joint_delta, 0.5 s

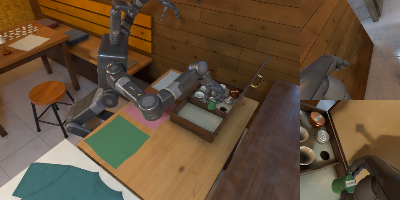R joints 101 60 -76 99 -117 84 -143, 573 -357 158, -2 -18 -98, 100 -7 -1, 33, tips 15 23 124, 24 71 125, 7 71 125, -10 43 56, -22 41 51. L joints 149 67 -93 108 98 -97 41, 420 319 351, 0 0 -100, -100 0 0, 96, tips 15 12 123, 21 -106 124, 4 -106 125, -13 -107 122, -28 -104 102. Torso joints 189. Base. Camera 210 -1150 899, 2 75 -67, 100 -5 -2

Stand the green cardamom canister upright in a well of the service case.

R490356498306513416363485t501510498i499495499m500495498r500500500l501499501 L501501501501501499500500 B500500500
